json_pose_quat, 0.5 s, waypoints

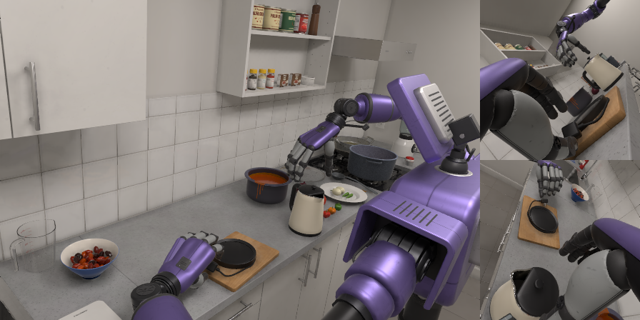R 615 -219 275, 0 0 -100, 33 95 0, 166, tips 26 -14 217, 37 177 219, 7 178 220, -22 179 213, -48 176 183. L 620 404 76, 34 -72 -60, -3 63 -77, 57, tips 26 -40 218, 37 -123 219, 7 -123 219, -22 -125 213, -48 -128 191. Camera -146 1219 875, 60 -72 -34, -74 -66 10
{"right": {"position": [0.615, -0.219, 0.275], "rotation": [0.001, 0.165, 0.986, 0.000], "gripper": 0.166, "thumb": [0.026, -0.014, 0.217], "index": [0.037, 0.177, 0.219], "middle": [0.007, 0.178, 0.220], "ring": [-0.022, 0.179, 0.213], "little": [-0.048, 0.176, 0.183]}, "left": {"position": [0.620, 0.404, 0.076], "rotation": [0.149, -0.090, 0.891, -0.419], "gripper": 0.057, "thumb": [0.026, -0.040, 0.218], "index": [0.037, -0.123, 0.219], "middle": [0.007, -0.123, 0.219], "ring": [-0.022, -0.125, 0.213], "little": [-0.048, -0.128, 0.191]}}

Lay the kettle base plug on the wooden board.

{"right": {"position": [0.615, -0.220, 0.275], "rotation": [0.001, 0.166, 0.986, -0.001], "gripper": 0.165, "index": [0.037, 0.178, 0.219], "little": [-0.049, 0.177, 0.182]}, "left": {"position": [0.623, 0.399, 0.070], "rotation": [0.149, -0.085, 0.893, -0.416], "gripper": 0.050, "thumb": [0.026, -0.048, 0.216], "index": [0.037, -0.120, 0.218], "middle": [0.007, -0.121, 0.218], "ring": [-0.022, -0.123, 0.213], "little": [-0.048, -0.126, 0.191]}}
